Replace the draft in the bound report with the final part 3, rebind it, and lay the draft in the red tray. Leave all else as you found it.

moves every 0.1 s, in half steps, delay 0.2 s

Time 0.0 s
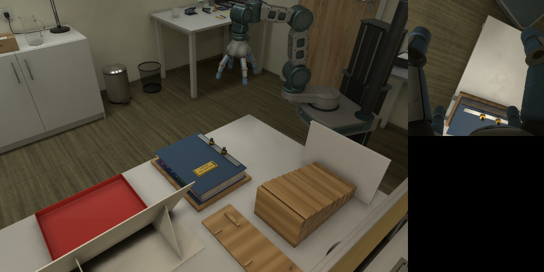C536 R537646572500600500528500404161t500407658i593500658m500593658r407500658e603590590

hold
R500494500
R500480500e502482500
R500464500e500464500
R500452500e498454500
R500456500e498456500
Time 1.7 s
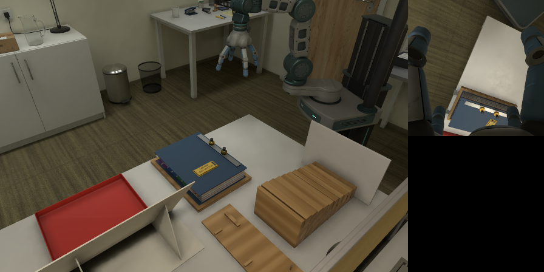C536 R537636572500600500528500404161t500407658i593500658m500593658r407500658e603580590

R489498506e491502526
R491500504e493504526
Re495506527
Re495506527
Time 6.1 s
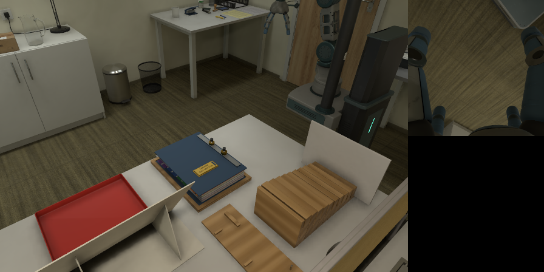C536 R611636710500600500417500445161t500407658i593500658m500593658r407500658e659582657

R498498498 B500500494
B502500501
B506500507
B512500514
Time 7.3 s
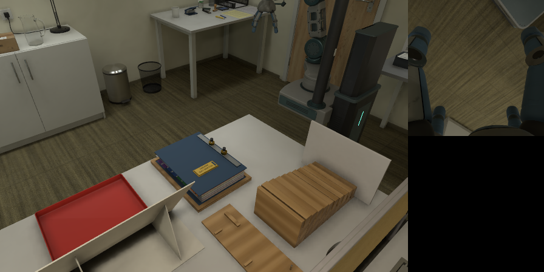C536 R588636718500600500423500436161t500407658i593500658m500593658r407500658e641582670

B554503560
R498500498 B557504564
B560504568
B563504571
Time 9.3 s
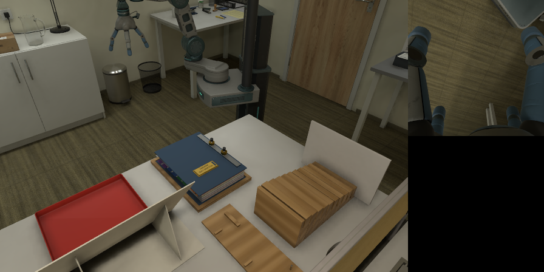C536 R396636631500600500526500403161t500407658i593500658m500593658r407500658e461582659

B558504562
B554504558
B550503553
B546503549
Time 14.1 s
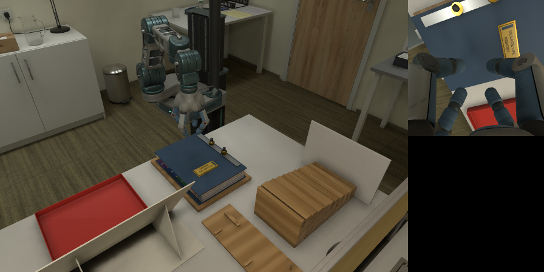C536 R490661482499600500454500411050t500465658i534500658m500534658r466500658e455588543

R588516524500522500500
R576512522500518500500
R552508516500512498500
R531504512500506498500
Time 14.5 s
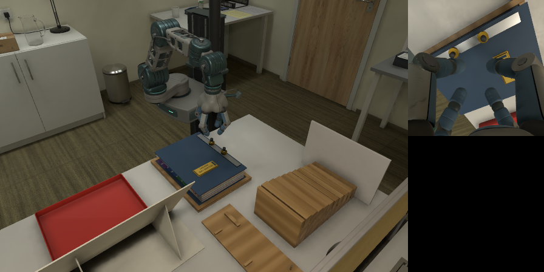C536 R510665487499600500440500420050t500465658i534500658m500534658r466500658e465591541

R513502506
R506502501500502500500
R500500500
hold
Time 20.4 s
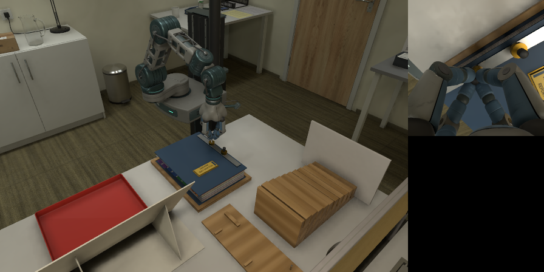C536 R507683501500600500436500423006t500486656i512500657m500511656r487500657e460589548

hold
hold
R500502498
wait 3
R498496500t500519489i470499479m500472481r530499479
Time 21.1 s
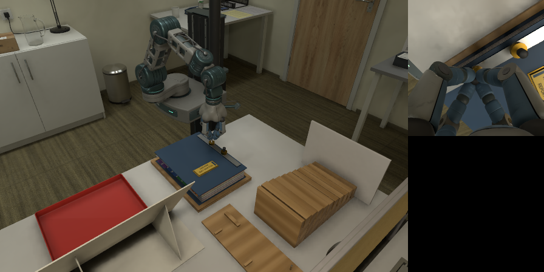C536 R507683500500600500436500423006t500486656i512500657m500511656r487500657e460589547

R500492500t500516491i474499483m500476484r527499483
R502488500t500515492i476499485m500479486r524499485
R507484497t500513493i478499486m500480487r522499486
R522484490t500512494i480499488m500482489r521499487
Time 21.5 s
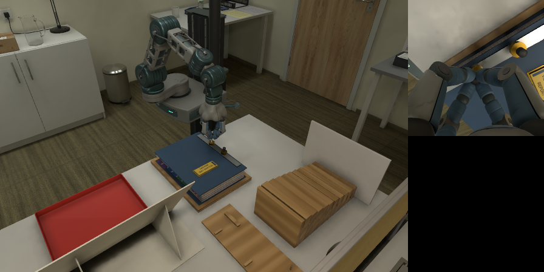C536 R507682500500600500436500423007t500486656i512500657m500511656r487500657e460589548

R541490480i481499489m500483490r520499488
R563502469t500511494i481499489r519499488
R580512462i482499489m500484491r519499489
R589520456i482498489r519498489
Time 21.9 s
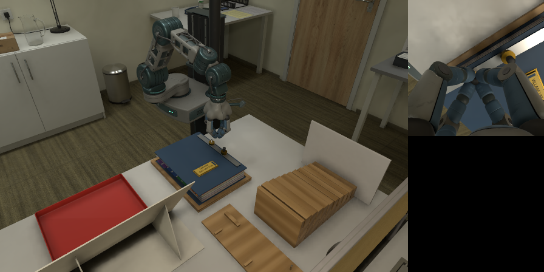C536 R513680497500600500436500423007t500485657i513500657m500511656r487500657e463590546

R591526456t500511495i482498490m500485491r518498490
R591534456i482498490r518498490
R591540456i483498490r518498490e578558458
R589544456i483498490r518498490e578560460
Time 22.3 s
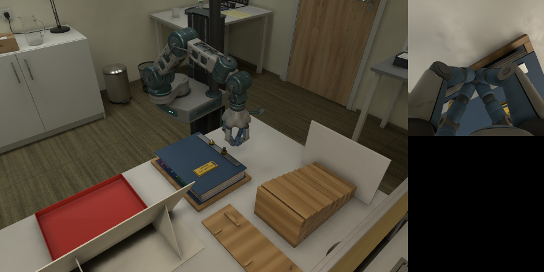C536 R531684488499600501436500423008t500485657i513500657m500512656r487500657e479597536

R584548459i483498490r518498489e576564463
R580550462i483498490r518498489
R571552466i483498490r518498489
R554550473i483498490r518498490
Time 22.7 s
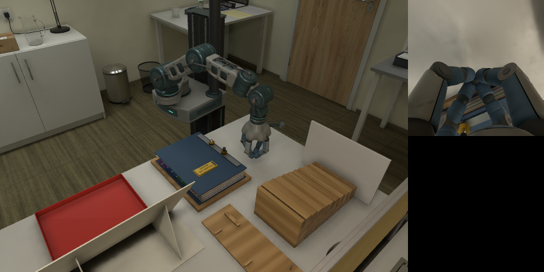C536 R551695479499600501436500423008t500485657i513500657m500512656r487500657e500614525

R537546483i483498490r518498490
R518538490i483498490r518498490
R507530497i483498490r518498490
R500520498498500498500i483498490r518498490
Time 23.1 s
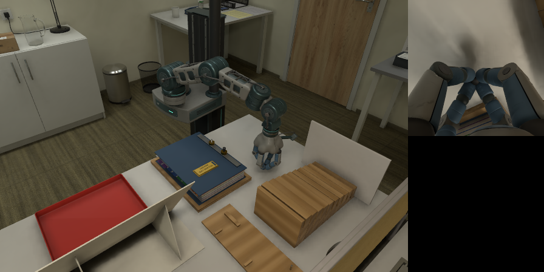C536 R560703475499600501436500423008t500485657i513500657m500512656r487500657e508622522

R500514500i483498490r518498490
R500508500i483498490r518498490
R498504500i483498490r518498490
Ri483498490r518498490
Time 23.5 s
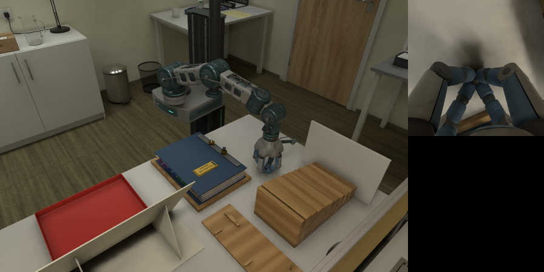C536 R560708475500600500436500423008t500485657i513500657m500512656r487500657e509624522

Ri483498490m500485492r518498490
R500500500i483498490r518498490
Ri483498490r518498490
Ri483498490m500485491r518498489
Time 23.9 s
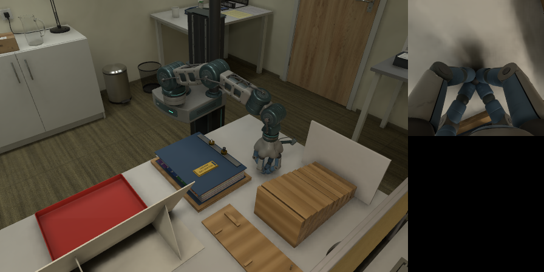C536 R560708475500600500436500423008t500485657i513500657m500512657r487500657e509624522

Rt500505497i491499495m500492496r509499495
Rt500499500i499500500m500500499r500500501
Rt500498500i502500500m500502500r498500500
Rt500496500i504500500m500504500r496500500
Rt500490500i512500500m500512500r489500499
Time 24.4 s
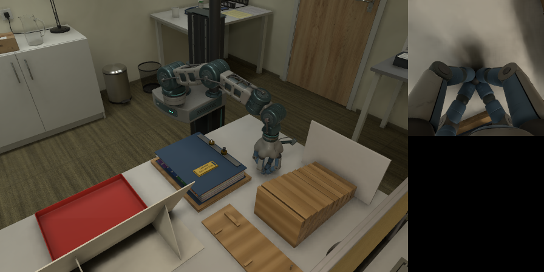C536 R560708474500600500436500423010t500484657i514500657m500513657r485500658e509624522

Rt500489500i513500500m500513500r488500499
Rt500493500i509500500m500510500r491500500
Rt500498500
R500498500
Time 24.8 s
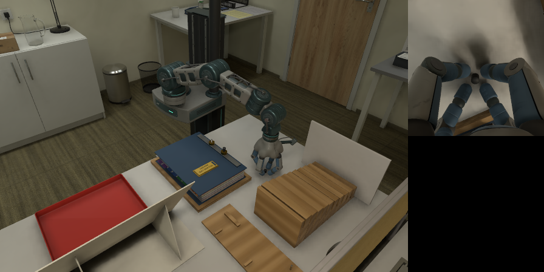C536 R560708474500600500436500423031t500474657i524500657m500523657r476500657e509624522

R500494500
R498488500
R496480501
R488470502
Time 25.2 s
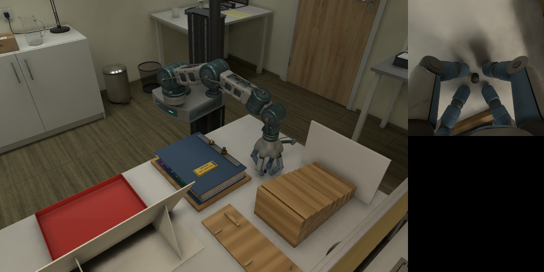C536 R560707474500600500436500423034t500474657i526500657m500526657r474500657e509624522

R477460507
R459450510
R443444513
R432440515
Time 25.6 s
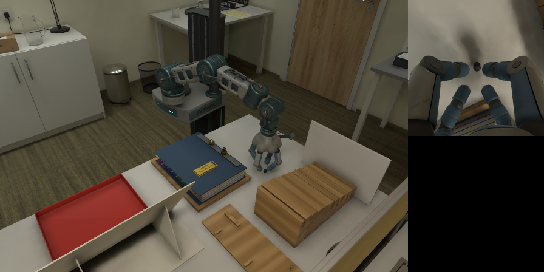C536 R557701475500600500436500423034t500474657i526500657m500526657r473500657e506620523

R424440517
R418442518
R416446518
R416456520e428462528
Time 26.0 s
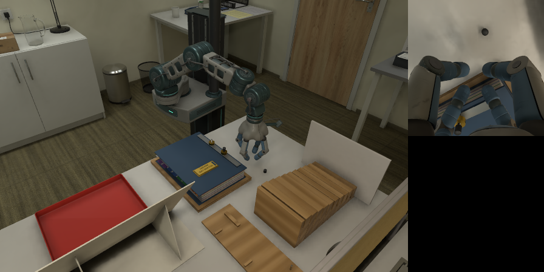C536 R542688478500600499436500423034t500474657i526500657m500526657r473500657e493608527

R418468520
R426486516
R441502511
R461518508
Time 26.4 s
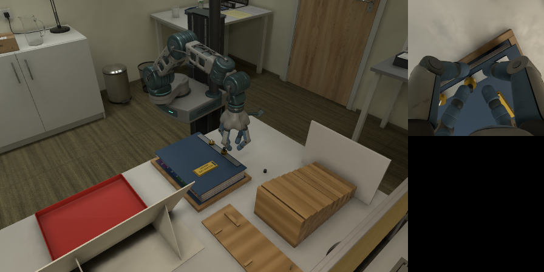C536 R525680482501600499436500423034t500474657i526500657m500526657r473500657e478599533

R480526504
R493526503
R498520502
R500512500
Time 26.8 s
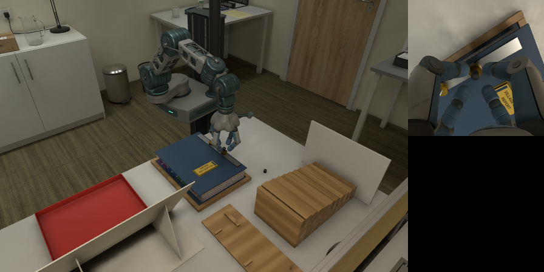C536 R518684484500600500436500423034t500474657i526500657m500526657r473500657e472597535

R500508498
hold
hold
Rt500504500i496500500m500496500r504500500
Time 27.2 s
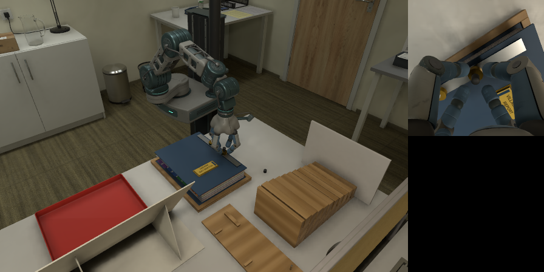C536 R518687484500600500436500423034t500474657i526500657m500526657r473500657e472598535

hold
Rt500504500i496500500r504500500
Rt500504500i496500500m500496500r504500500
Rt500504500i496500500m500496500r504500500
Rt500504500i496500500r504500500
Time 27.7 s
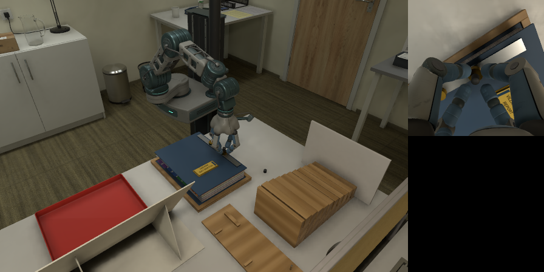C536 R518687484500600500436500423026t500478657i523500657m500523657r477500657e472598535

Rt500504500i496500500m500496500r505500500
Rt500504500i496500500m500496500r505500500
Rt500504500i496500500r505500500
Rt500505500i495500500m500496500r505500500
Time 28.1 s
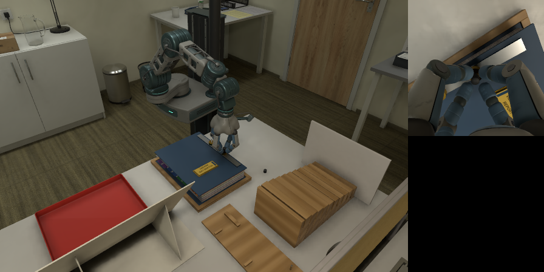C536 R518687484500600500436500423018t500482657i519500657m500519657r481500657e472598535

Rt500499500i495500500m500496500r505500500
Ri495500500r500500499
Ri501500500m500496501r500500499
Rt500502500i498500499m500499500r503500499
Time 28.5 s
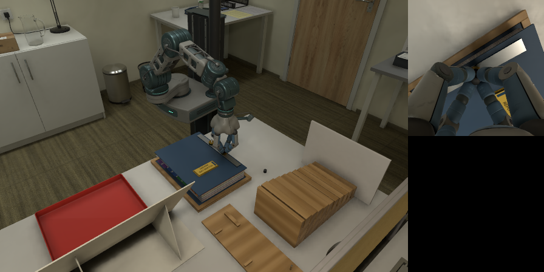C536 R518686484500600500436500423011t500485658i515500658m500515657r485500658e472598535

Rt500510496i485500492m500488493r516500493
Rt500519490i472500483m500476484r528500484
Rt500518489i472500482m500475483r528500482
Rt500516491i475500484m500478486r525500484
Ri475500484
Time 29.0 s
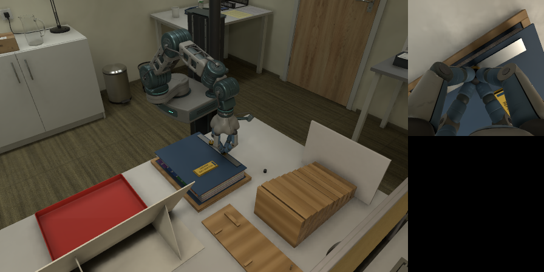C536 R518687484500600500436500423007t500485657i513500658m500511656r487500657e472598535

hold
Rr525500484
hold
R502496502
R505490505
R507484507
R507480507t500517490i472500481m500476484r529500481
R507484505t500519488i469500478m500472480r532500477
Rt500521487i466501475m500470478r534501475
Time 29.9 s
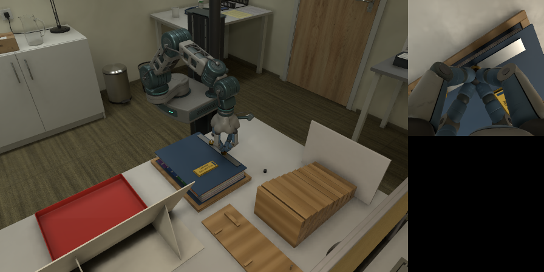C536 R518685484500600500436500423007t500486657i513500657m500512657r487500657e472597535

R498498500t500516491i473501482m500477485r528501482
Rt500515492i475501484m500480487r525501484
Ri475501484r526501483
Rt500514493i477501486m500482489r524501485
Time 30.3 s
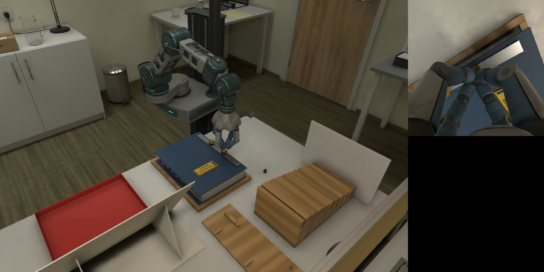C536 R519683485500600500436500423007t500486657i513500657m500511656r488500657e472597536

R500498500t500512494i479501488m500484491r521501487
R500494500t500511494i481501489m500487492r520501488
R502488502t500510495i483501490m500488493r518501489
R507484503t500509495i484501491m500489494r517501490
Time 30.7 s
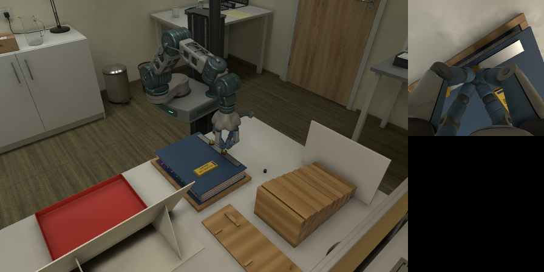C536 R519683485500600500436500423007t500485657i513500657m500511656r487500657e472597536

R518484509i484501491r516501491
R536488516t500508496i485501492m501490495r516501491
R558498523i485501492r516501491
R573506531i485501492r516501491
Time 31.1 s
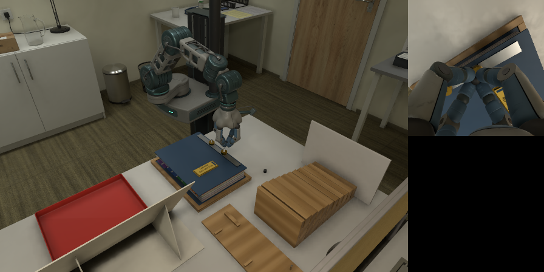C536 R520680485500600500436500423008t500485657i513500658m500512656r487500657e473596536

R583514537i485501492m501491495r515501491
R589518540t500507496i485501492m501491495r515501491
R591526539i485502492m501491495r515502491
R589530538i486502492m501491495r515502491
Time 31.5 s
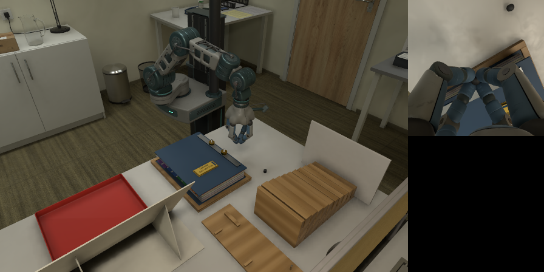C536 R537682492500600500436500423008t500485657i513500658m500512657r487500657e485598537

R586534536t500507497i486502492m501491496r515502492e562532502
R586538536i486502492m501492496r515502492e562534504
R585544537t500508496i485502491m501491495r516502491e568536503
R582546535t500507497i486502492m501492496r515502492e564536506
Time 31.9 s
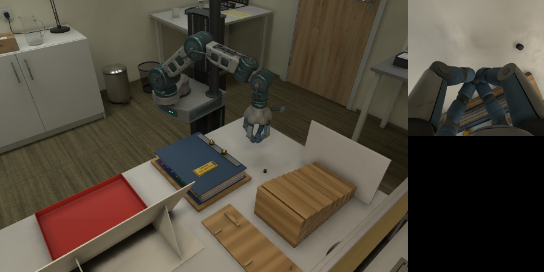C536 R553687499500600500436500423008t500485656i513500658m500512657r487500657e495603537

R574546533t500508496i485502492m501491495r516502491
R560546527t500509496i483502491m501489494r518502490
R544544518t500508496i485502492m501491495r516502491
R529540513i485502492m501491496r516502491
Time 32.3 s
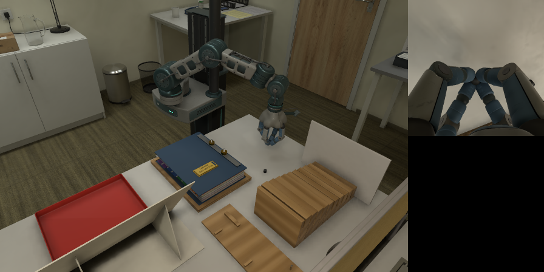C536 R570697507499600500436500423008t500485657i513500657m500512657r487500657e509611538

R513532506t500507497i486502492m501492496r515502492
R505524503i485502492m501492496r515502492
R500518500i485502492m501492496r516502492
R500512500i485502493m501492496r516502492
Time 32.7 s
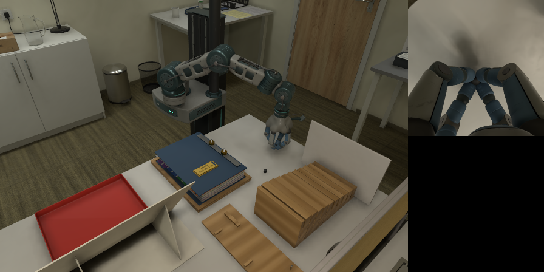C536 R577705510500600500436500423008t500485657i513500657m500512657r487500657e516616539

R498508500i485502492m501492495r516502491
Ri485502492m501492496r516502491
Ri485502492m501492496r516502491
R500500500i485502492m501492496r516502491
